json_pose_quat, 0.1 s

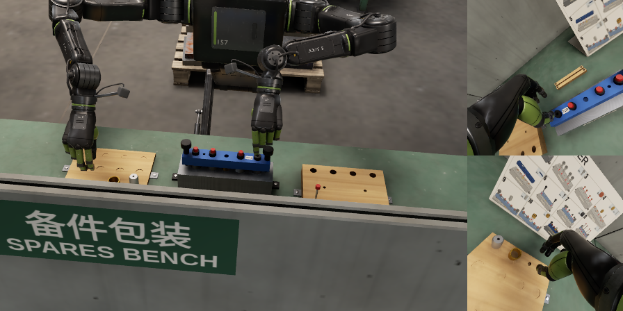R 564 -350 898, 0 0 -100, 100 1 0, 25, tips 15 27 125, 24 67 125, 6 67 125, -10 40 66, -22 39 59. L 519 84 966, 1 -2 -100, -100 0 -1, 21, tips 15 -22 124, 15 -72 126, 7 -43 74, -10 -40 66, -21 -39 59. Base. Camera 1545 74 1869, -73 -3 -68, -8 100 4
{"right": {"position": [0.564, -0.350, 0.898], "rotation": [0.000, -0.704, -0.711, -0.001], "gripper": 0.025, "thumb": [0.015, 0.027, 0.125], "index": [0.024, 0.067, 0.125], "middle": [0.006, 0.067, 0.125], "ring": [-0.010, 0.040, 0.066], "little": [-0.022, 0.039, 0.059]}, "left": {"position": [0.519, 0.084, 0.966], "rotation": [0.005, 0.708, -0.706, 0.010], "gripper": 0.021, "thumb": [0.015, -0.022, 0.124], "index": [0.015, -0.072, 0.126], "middle": [0.007, -0.043, 0.074], "ring": [-0.010, -0.040, 0.066], "little": [-0.021, -0.039, 0.059]}, "base": [0.000, 0.000, 0.000]}

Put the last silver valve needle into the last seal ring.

{"right": {"position": [0.565, -0.349, 0.898], "rotation": [-0.001, -0.703, -0.711, 0.000], "thumb": [0.015, 0.026, 0.125], "little": [-0.021, 0.039, 0.059]}, "left": {"position": [0.538, 0.133, 0.966], "rotation": [0.006, 0.708, -0.706, 0.005], "thumb": [0.015, -0.021, 0.124], "index": [0.015, -0.072, 0.125], "middle": [0.007, -0.044, 0.074]}}
